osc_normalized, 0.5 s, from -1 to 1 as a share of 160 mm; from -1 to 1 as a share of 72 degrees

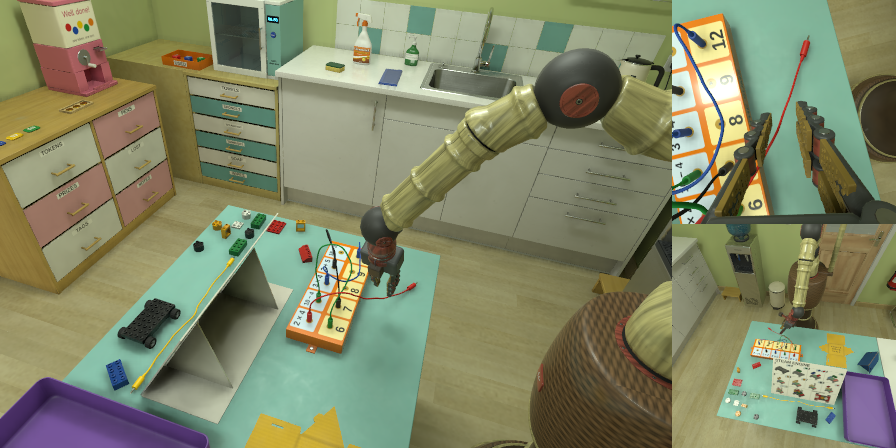R 602 -99 116, -5 -38 -92, -99 14 0, 30. Base. Camera 486 689 887, 25 -76 -60, -93 -36 6

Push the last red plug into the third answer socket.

[-0.298, -0.594, -0.107, 0.217, -0.062, -0.182, 0.54, 0.000, 0.000, 0.000]
